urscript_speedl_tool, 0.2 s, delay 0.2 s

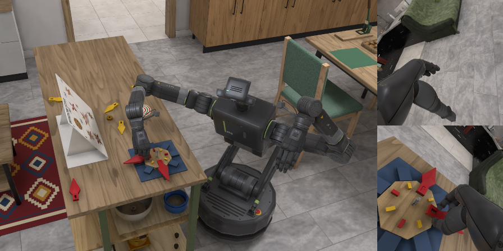R -141 1273 1316, 0 100 0, 37 0 -93, 9, tips 16 29 124, 16 61 126, 7 45 63, -10 43 56, -22 41 51. L 421 1020 1068, 0 100 0, 54 0 84, 96, tips 15 12 123, 21 -106 124, 4 -106 125, -13 -107 122, -28 -104 102. Base. Camera 2103, 3 63 77, 100 -5 0

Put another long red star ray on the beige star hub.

speedl(in_tool([0.003, 0.003, 0.014, 0.00, 0.00, 0.00]), a=5) # right
rq_move(255) # right
set_thumb([0.000, 0.000, 0.000]) # right
set_index([0.000, 0.000, 0.000]) # right
set_middle([0.000, 0.000, 0.000]) # right
set_ring([0.000, 0.000, 0.000]) # right
set_little([0.000, 0.000, 0.000]) # right
speedl(in_tool([0.000, 0.000, 0.000, 0.00, 0.00, 0.00]), a=5) # left
rq_move(0) # left
set_thumb([0.000, 0.000, 0.000]) # left
set_index([0.000, 0.000, 0.000]) # left
set_middle([0.000, 0.000, 0.000]) # left
set_ring([0.000, 0.000, 0.000]) # left
set_little([0.000, 0.000, 0.000]) # left
set_base([0.000, 0.000, 0.00])
